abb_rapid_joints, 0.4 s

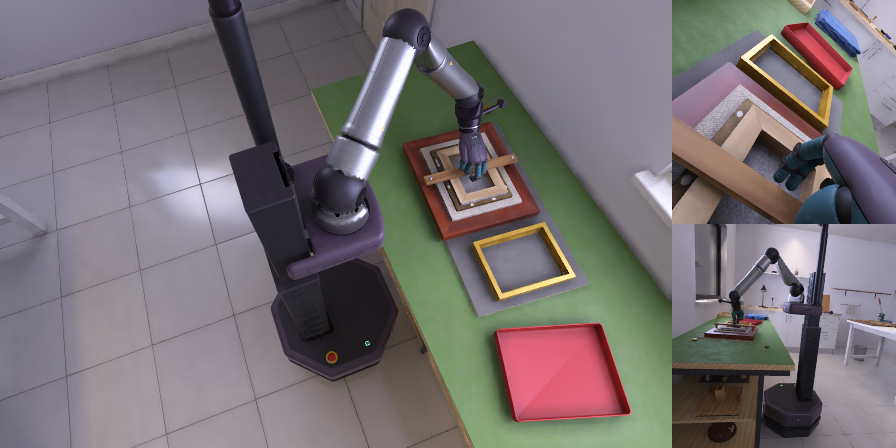R joints -41 59 -24 88 -14 56 130, 516 89 900, -1 0 -100, -10 -99 0, 42, tips 15 18 124, 24 75 125, 7 76 125, -10 40 66, -22 39 59. Torso joints 781. Base. Camera -83 -459 1989, 12 43 -90, 94 -35 -4
MoveAbsJ [-40.5,58.9,-23.6,88.3,-13.6,55.8,129.7], vmax, fine, tool0;
g_MoveTo 42.4;
Set_thumb [15.0,18.2,124.3];
Set_index [24.2,75.2,125.2];
Set_middle [6.8,76.0,125.2];
Set_ring [-9.8,40.3,66.1];
Set_little [-21.6,39.4,59.3];
Set_torso [781.2];
Set_base [0.0,0.0,0.0];

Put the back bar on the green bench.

MoveAbsJ [-40.5,58.9,-23.6,88.3,-13.6,55.7,129.6], vmax, fine, tool0;
g_MoveTo 32.2;
Set_thumb [15.0,23.2,124.3];
Set_index [24.2,70.2,125.2];
Set_middle [6.8,71.0,125.2];
Set_ring [-9.8,39.5,65.6];
Set_little [-21.3,39.4,59.0];
